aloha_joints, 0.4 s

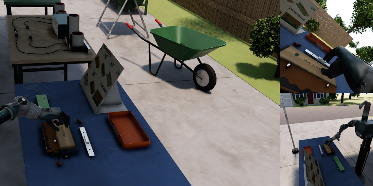R joints 5 60 -38 127 -12 -54 73, 489 -208 88, 45 -1 -89, 89 0 45, 28, tips 15 25 125, 24 68 125, 7 68 125, -10 40 66, -22 39 59. Torso joints 780. Base. Camera 266 -1696 999, 34 84 -43, 94 -33 8
[0.094, 1.043, -0.667, 2.215, -0.216, -0.939, 1.282, 0.29, 0.015, 0.025, 0.125, 0.024, 0.068, 0.125, 0.007, 0.068, 0.125, -0.010, 0.040, 0.066, -0.022, 0.039, 0.059, 0.780, 0.000, 0.000, 0.000]

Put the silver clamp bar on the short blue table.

[-0.367, 0.981, -0.632, 2.290, -1.088, -0.945, 1.716, 0.29, 0.015, 0.025, 0.125, 0.024, 0.068, 0.125, 0.007, 0.069, 0.125, -0.010, 0.040, 0.066, -0.021, 0.039, 0.059, 0.781, 0.000, 0.000, 0.000]
